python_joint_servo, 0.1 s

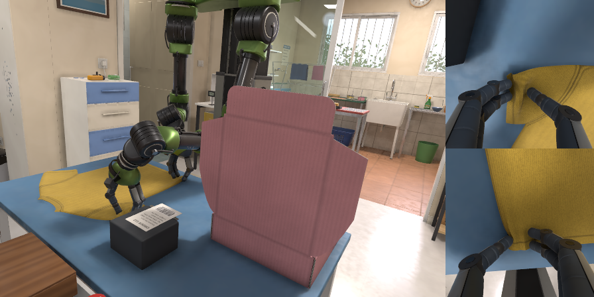R joints -49 -12 114 31 -77 128, 267 74 767, 0 0 -100, 18 -98 0, 25, tips 0 -20 145, 12 22 146, -12 22 146. L joints 6 9 91 36 -83 115, 555 207 768, 1 0 -100, 50 -86 0, 23, tips 0 20 145, 12 -21 146, -12 -19 147. Torso joints 589. Base. Camera 880 909 1188, -68 -68 -28, -72 69 8
right.servo_j([-0.848, -0.211, 1.992, 0.543, -1.343, 2.231])
right.gripper.move(0.025)
right.move_thumb(0.000, -0.020, 0.145)
right.move_index(0.012, 0.022, 0.146)
right.move_middle(-0.012, 0.022, 0.146)
left.servo_j([0.106, 0.157, 1.596, 0.630, -1.443, 2.004])
left.gripper.move(0.023)
left.move_thumb(0.000, 0.020, 0.145)
left.move_index(0.012, -0.021, 0.146)
left.move_middle(-0.012, -0.019, 0.147)
torso.move(0.589)
base.move(0.000, 0.000, 0.000)

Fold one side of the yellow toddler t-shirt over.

right.servo_j([-0.838, -0.217, 1.991, 0.551, -1.341, 2.218])
right.gripper.move(0.017)
right.move_thumb(0.000, -0.015, 0.145)
right.move_index(0.012, 0.018, 0.147)
right.move_middle(-0.012, 0.019, 0.147)
left.servo_j([0.099, 0.162, 1.581, 0.627, -1.436, 2.007])
left.gripper.move(0.016)
left.move_thumb(0.000, 0.016, 0.146)
left.move_index(0.012, -0.017, 0.147)
left.move_middle(-0.012, -0.014, 0.147)
